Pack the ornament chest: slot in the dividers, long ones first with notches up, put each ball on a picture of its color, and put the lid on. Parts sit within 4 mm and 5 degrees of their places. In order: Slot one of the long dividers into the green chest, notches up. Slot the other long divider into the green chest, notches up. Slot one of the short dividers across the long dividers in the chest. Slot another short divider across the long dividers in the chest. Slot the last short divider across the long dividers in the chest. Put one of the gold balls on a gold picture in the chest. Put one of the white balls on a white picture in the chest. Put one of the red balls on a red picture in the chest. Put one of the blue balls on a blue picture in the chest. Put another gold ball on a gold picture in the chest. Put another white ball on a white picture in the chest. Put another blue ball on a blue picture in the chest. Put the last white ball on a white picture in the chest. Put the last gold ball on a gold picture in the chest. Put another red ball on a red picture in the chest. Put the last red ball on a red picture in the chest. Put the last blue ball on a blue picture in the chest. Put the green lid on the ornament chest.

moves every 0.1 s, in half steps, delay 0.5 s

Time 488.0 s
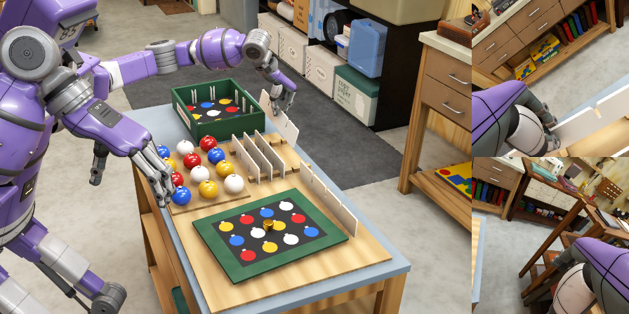C532 R465602397500600500596500471096t515488623i521606624m504606625r487607622e401609375 L531668586483598494408482465000t515461624i524447626m506446625r490458556e443629604

L436500592501500494500e423484520
L436500592501500494500
L437500590502500497500
L439500587502500497500
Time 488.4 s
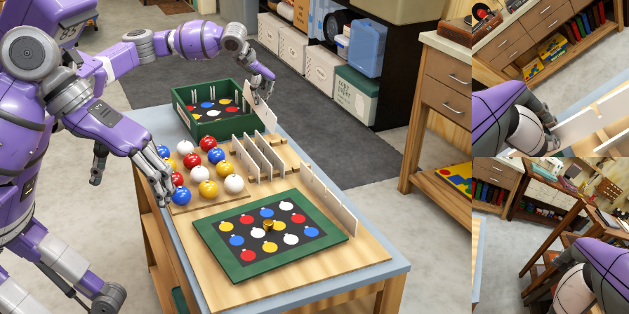C532 R465602397500600500596500471096t515488623i521606624m504606625r487607622e401609375 L518668606487599496407486465000t515461624i524447626m506446625r490458556e425624612

L445502577503498495500
L456504562503498495500
L469510544502500497500
L481516528
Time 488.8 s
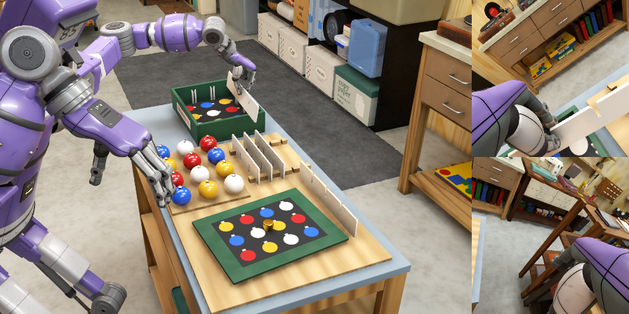C532 R465602397500600500596500471096t515488623i521606624m504606625r487607622e401609375 L505668625491600497407490464000t515461624i524447626m506446625r490457556e410620615

L492512514
hold
hold
hold
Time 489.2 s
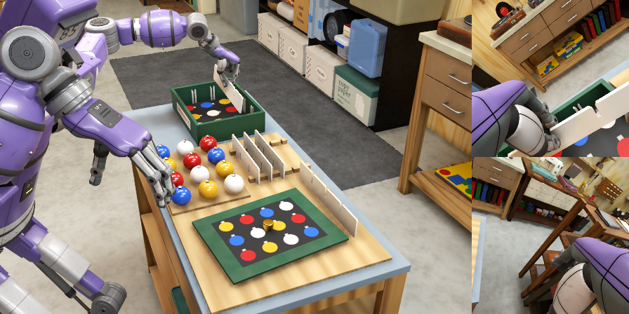C532 R465602397500600500596500471096t515488623i521606624m504606625r487607622e401609375 L494669640494600498407494464000t515461624i524447626m506446625r490457556e401619616

hold
L502504501502496485500
L503508499504492474500
L500510500502494480500
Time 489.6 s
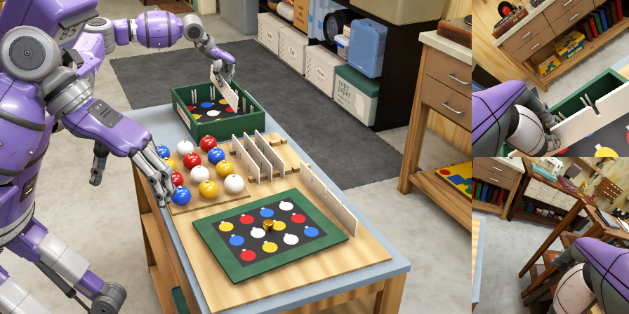C532 R465602397500600500596500471096t515488623i521606624m504606625r487607622e401609375 L492671643494600499407494464000t515461624i524447626m506446625r490457556e400619616

L501512498
L503518499
L501522498e502510501
L499524502
L499524502501500498500
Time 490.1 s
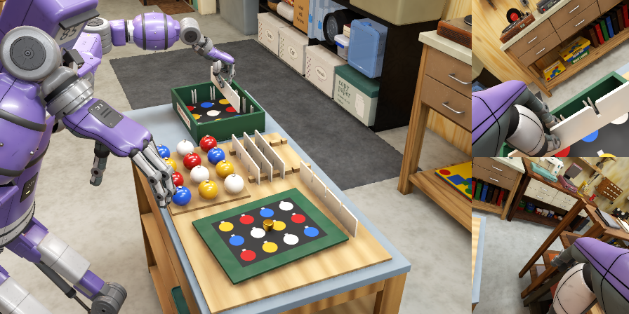C532 R465602397500600500596500471096t515488623i521606624m504606625r487607622e401609375 L493672643505600500408505461000t515461624i524447626m506446625r490457556e396619616

L500516500
hold
hold
L500516500
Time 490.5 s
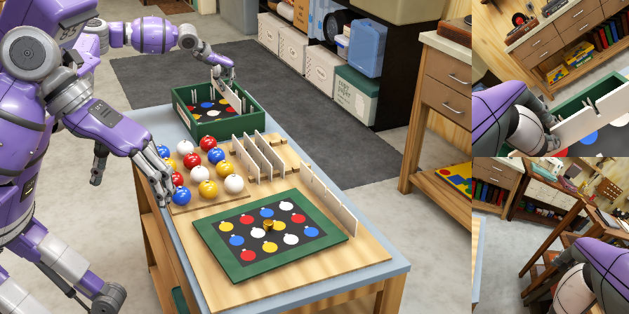C532 R465602397500600500596500471096t515488623i521606624m504606625r487607622e401609375 L493676643506600500408506461000t515461624i524447626m506446625r490457556e396620616

L500532500
L500542500
L500544500
L500538500
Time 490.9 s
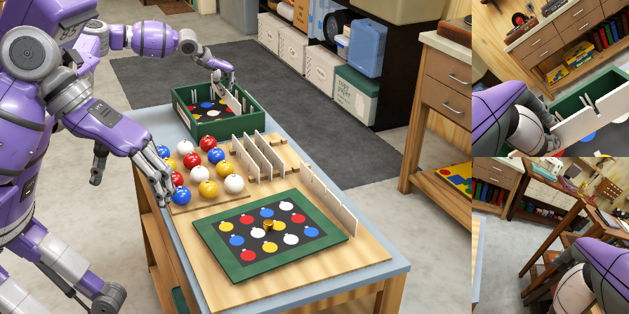C532 R465602397500600500596500471096t515488623i521606624m504606625r487607622e401609375 L493679643507600501408507461000t515461624i524447626m506446625r490457556e396620616

L500530500
L500518500t502489496m500504498
L500510500
hold
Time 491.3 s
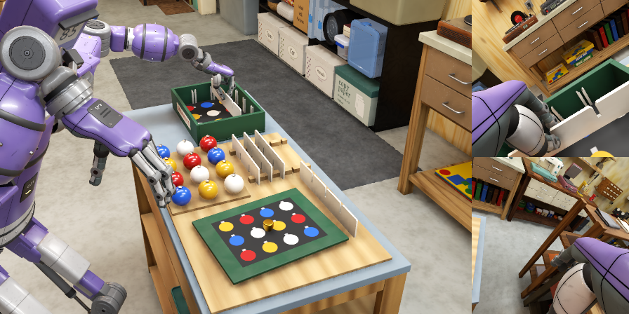C532 R465602397500600500596500471096t515488623i521606624m504606625r487607622e401609375 L493687643507600500408506461000t515461624i524447626m506446625r490457556e397621616

L500500500
hold
hold
Lt501494498i499504499m500502499
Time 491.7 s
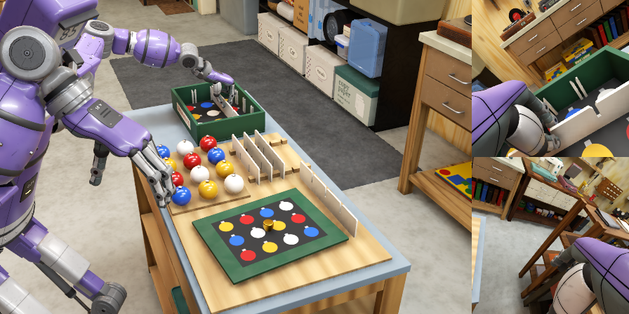C532 R465602397500600500596500471096t515488623i521606624m504606625r487607622e401609375 L493691643507600501408506461000t515461624i524447626m506446625r490457556e399621616

L500498500t500499500i500501500m500501500
Lt500501500i500499500m500499500
L500498500t500501500i500498500m500498500
Lt500502500i500498500m500497500
Lt500503500i500497500m500497500
Lt500505500i500493500m500495500r500502504
Li500494499r500501505
Lr500501505
L500490500r500501505
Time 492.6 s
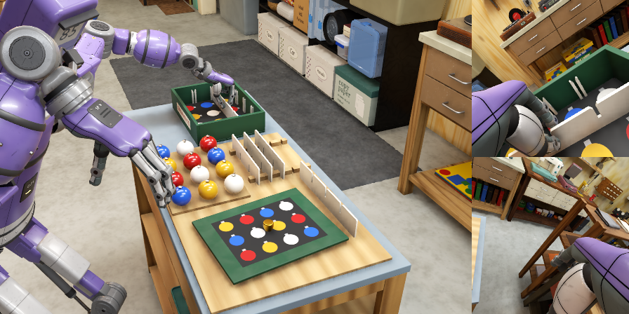C532 R465602397500600500596500471096t515488623i521606624m504606625r487607622e401609375 L493691643507600501408507461003t515463624i524445626m506444625r490457556e399621616

L500468500r500501505
L501444494r500501504
L506422485e487494499
L519426465e500496500
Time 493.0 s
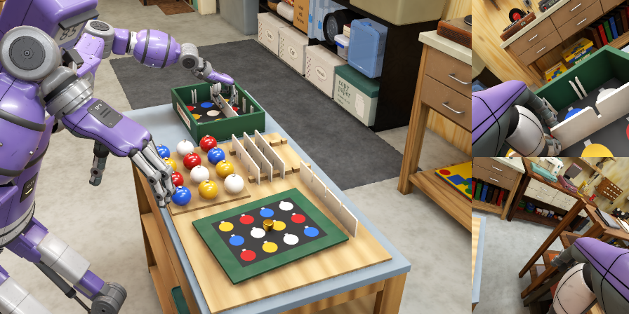C532 R465602397500600500596500471096t515488623i521606624m504606625r487607622e401609375 L493691643507600501408507461013t514467624i524439625m506439625r490458560e399621616

L534450434e512496500
L546476411e530498501
L551492402e541504501
L552498401499502502500
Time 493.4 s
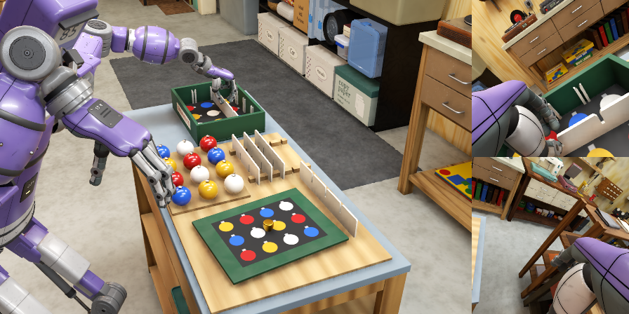C532 R465602397500600500596500471096t515488623i521606624m504606625r487607622e401609375 L493682642507600501408507461014t515468624i524438625m506439625r490460566e396620616

L550502404
L550500404
L551500402
L551500402
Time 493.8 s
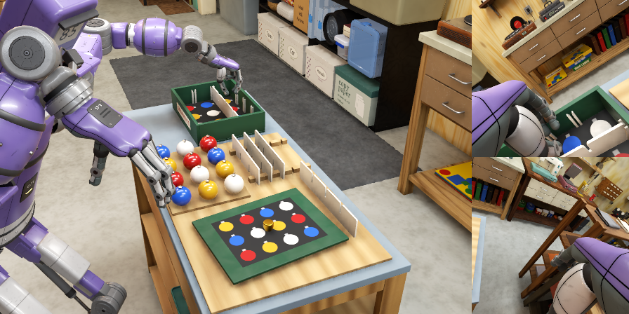C532 R465602397500600500596500471096t515488623i521606624m504606625r487607622e401609375 L502673625507600501408507461014t515468624i524438625m506439625r490460566e401620616

L550500400502502501500
L549500401
L551500402
L550500404
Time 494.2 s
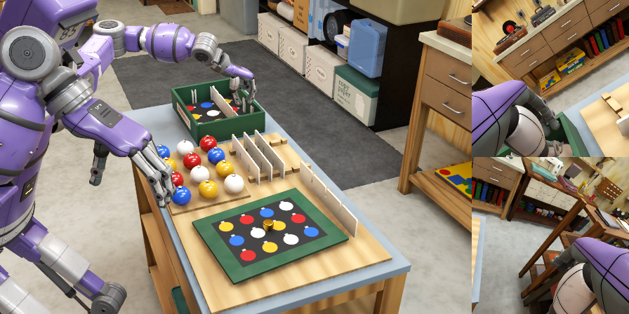C532 R465602397500600500596500471096t515488623i521606624m504606625r487607622e401609375 L511673607506600500408506461014t515468624i524438625m506439625r490460566e414622615

L549500401
L549500401
L550500404e582514444
L550500404499502502500e578508439
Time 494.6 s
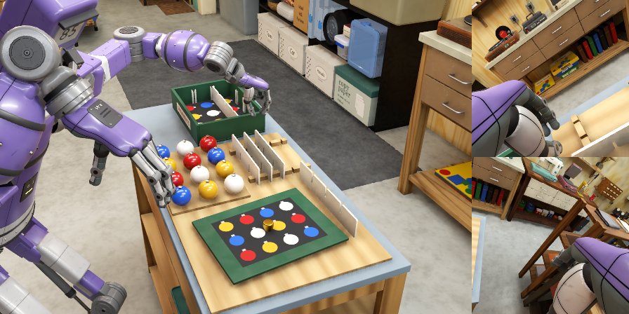C532 R465602397500600500596500471096t515488623i521606624m504606625r487607622e401609375 L522673587505600501408506462014t515468624i524438625m506439625r490460566e431627610

L551498402e575510433
L550500404e572508426
L551502402
L550500400
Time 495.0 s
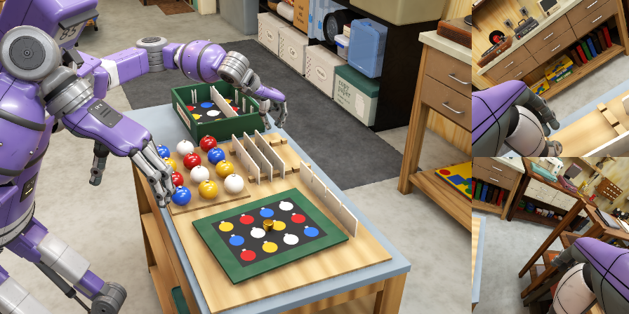C532 R465602397500600500596500471096t515488623i521606624m504606625r487607622e401609375 L532673566505600501408505462014t515468624i524438625m506439625r490460566e448631600

L547500405
L548500403501502498500
L549502406
L545508413
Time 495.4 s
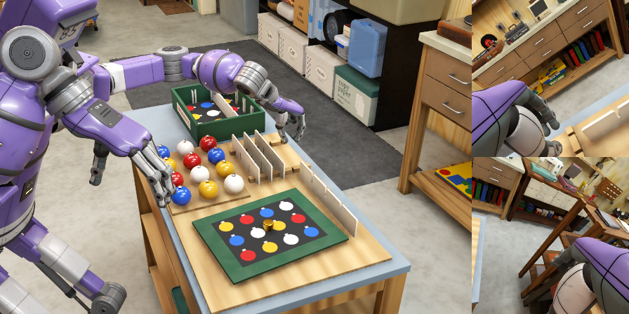C532 R465602397500600500596500471096t515488623i521606624m504606625r487607622e401609375 L543673545504600501407504463014t515468624i524438625m506439625r490460566e464633585

L536520431500500500500
L526530453
L515534471
L506528490
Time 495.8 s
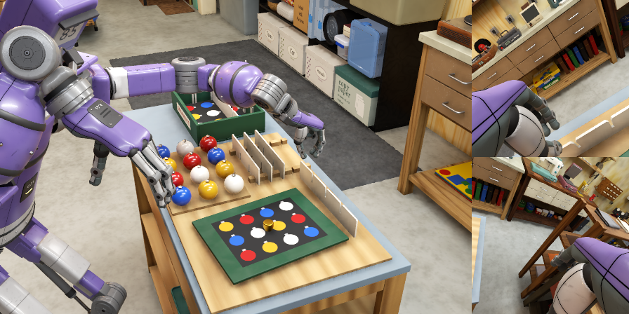C532 R465602397500600500596500471096t515488623i521606624m504606625r487607622e401609375 L553673525504600501407504463014t515468624i524438625m506439625r490460566e474634565

Le500500500
L500504500
hold
hold
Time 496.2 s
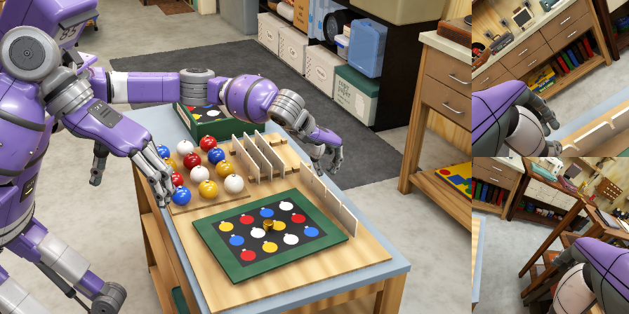C532 R465602397500600500596500471096t515488623i521606624m504606625r487607622e401609375 L560677512504600501407504463014t515468624i524438625m506439625r490460566e478636551

L499516502502502501500
L499532502
L499540502
L500538500
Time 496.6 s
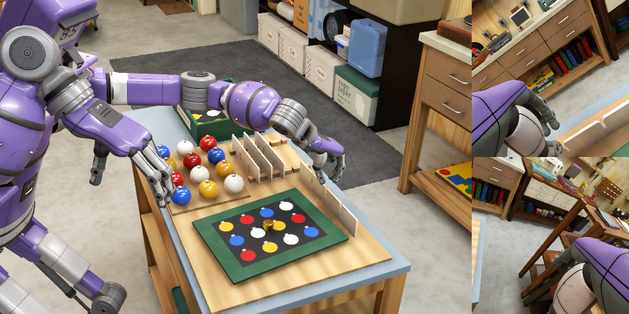C532 R465602397500600500596500471096t515488623i521606624m504606625r487607622e401609375 L560680511504600501407504463014t515468624i524438625m506439625r490460566e478636551

L500534500
L500526500
L500514500
hold
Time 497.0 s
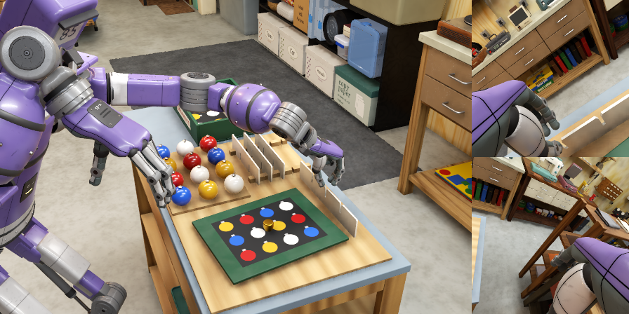C532 R465602397500600500596500471096t515488623i521606624m504606625r487607622e401609375 L560684511504600502407504464014t515468624i524438625m506439625r490460566e477638551

hold
hold
Lt500495500i500504500m500505500
hold
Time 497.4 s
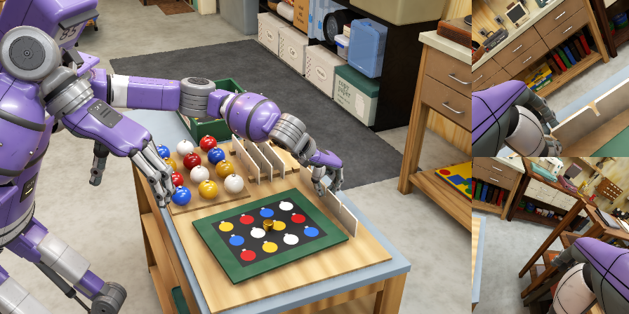C532 R465602397500600500596500471096t515488623i521606624m504606625r487607622e401609375 L560691511504600502407504464014t515468624i524438625m506439625r490460566e477641551

Li500504500m500505500
Lt500496500i500504500m500505500
Lt500496500i500504500m500505500
Lt500496500i500505500m500505500
Lt500501500i500505500m500500499
Lt501497499i499501500m500502499
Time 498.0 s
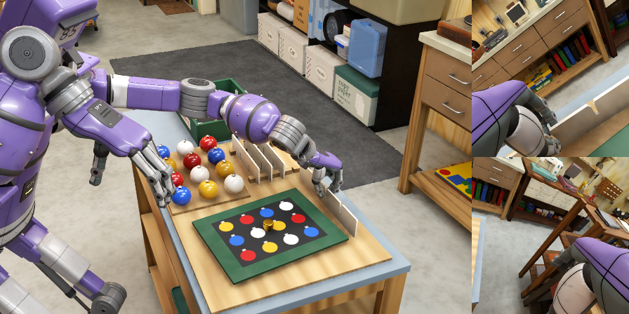C532 R465602397500600500596500471096t515488623i521606624m504606625r487607622e401609375 L560691511504600502407504464006t515463624i524442625m506443625r490460566e477641550

Lt501491497i499501499m500504498r500500499
Lt501486495i499503498m500506497r500500497
L500488500t501486495i499505498m500507497
L500464500r500500497
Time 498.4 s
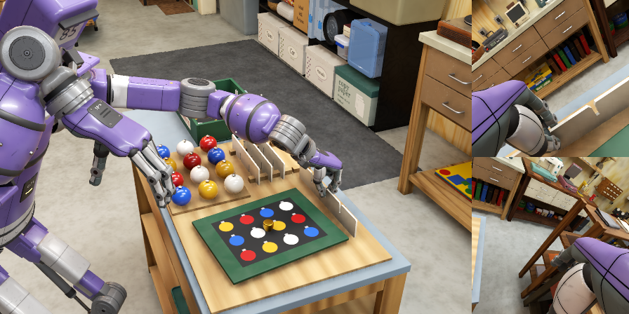C532 R465602397500600500596500471096t515488623i521606624m504606625r487607622e401609375 L560691511504600502407504464001t515462625i524446626m506446626r490460566e477641550

L500434500t501488496m499507497r500500497
L499410502e506452506
L486408520r500500497
L468428551
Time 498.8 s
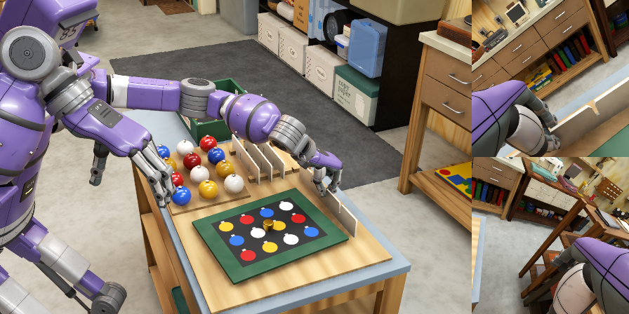C532 R465602397500600500596500471096t515488623i521606624m504606625r487607622e401609375 L560691511504600502407504464000t515461624i524446625m507447625r490460564e477641551

L451458575r500499497
L442482586
L438496593
L438500593r500499499
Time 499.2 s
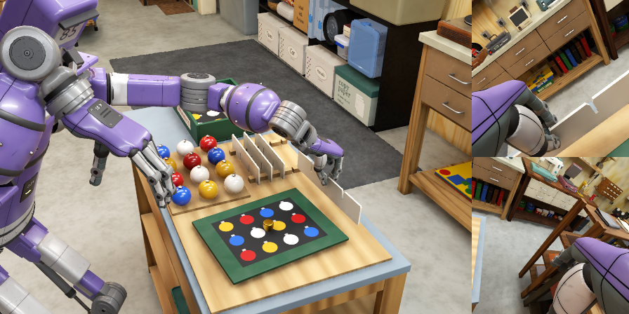C532 R465602397500600500596500471096t515488623i521606624m504606625r487607622e401609375 L560676511504600502407504464000t515461624i524446625m507447626r490460561e477633554

L437500595
L435502594e434488588
L437502595r500499499
L438500593
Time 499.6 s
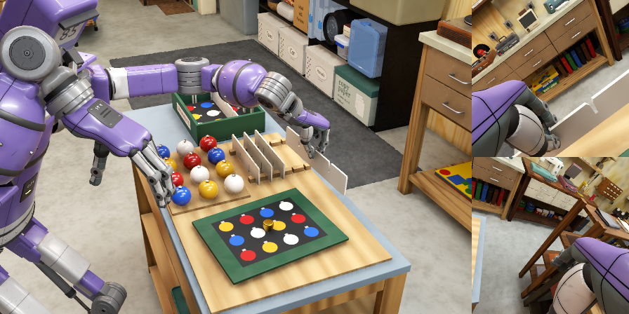C532 R465602397500600500596500471096t515488623i521606624m504606625r487607622e401609375 L550668527504600502407505464000t515461624i524446625m506447626r490459557e470632574

L437500595
L438500593
L436500592
L437500595
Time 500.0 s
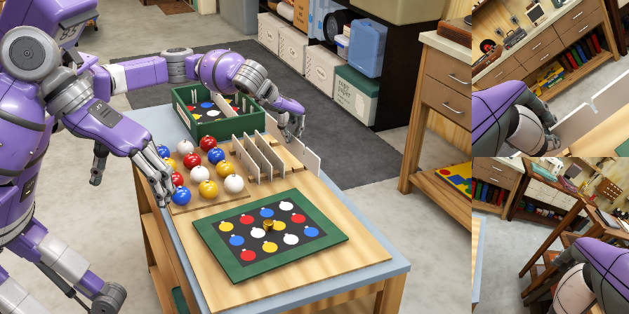C532 R465602397500600500596500471096t515488623i521606624m504606625r487607622e401610375 L536668547504600502407505464000t515461624i524446625m506447626r490458557e456631593

L438500593
L439500592
L438500593
L439500592e401482518
